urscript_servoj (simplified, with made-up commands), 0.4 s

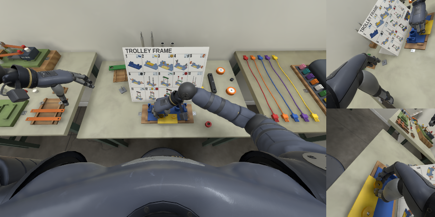R joints 36 30 -63 114 63 -68 -24, 357 10 47, -4 1 -100, -1 100 1, 18, tips 15 29 124, 24 63 126, 6 62 125, -10 43 56, -22 42 51. L joints 87 101 -88 129 99 -53 -16, 380 350 223, 0 0 -100, -77 64 0, 96, tips 15 12 123, 21 -106 124, 4 -106 125, -13 -107 122, -28 -104 102. Torso joints 642. Base. Head 0 63. Camera 113 0 613, 45 0 -89, 0 -100 0
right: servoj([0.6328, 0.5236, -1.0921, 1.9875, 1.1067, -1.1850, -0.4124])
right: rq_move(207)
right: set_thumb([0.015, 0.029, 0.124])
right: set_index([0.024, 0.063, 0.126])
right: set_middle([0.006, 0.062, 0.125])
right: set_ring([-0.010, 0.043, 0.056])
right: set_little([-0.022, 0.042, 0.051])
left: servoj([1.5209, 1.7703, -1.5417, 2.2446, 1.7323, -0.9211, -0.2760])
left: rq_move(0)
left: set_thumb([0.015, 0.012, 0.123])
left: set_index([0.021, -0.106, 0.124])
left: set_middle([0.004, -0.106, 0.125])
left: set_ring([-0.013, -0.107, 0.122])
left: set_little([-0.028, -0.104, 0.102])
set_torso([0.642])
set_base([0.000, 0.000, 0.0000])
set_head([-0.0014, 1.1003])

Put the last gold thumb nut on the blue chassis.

right: servoj([0.5970, 0.5303, -1.0945, 2.0438, 0.9644, -1.1772, -0.2820])
right: rq_move(242)
right: set_thumb([0.015, 0.030, 0.124])
right: set_index([0.024, 0.062, 0.126])
right: set_middle([0.007, 0.060, 0.125])
left: servoj([1.5209, 1.7694, -1.5415, 2.2440, 1.7323, -0.9215, -0.2757])
set_base([0.000, 0.000, 0.0002])
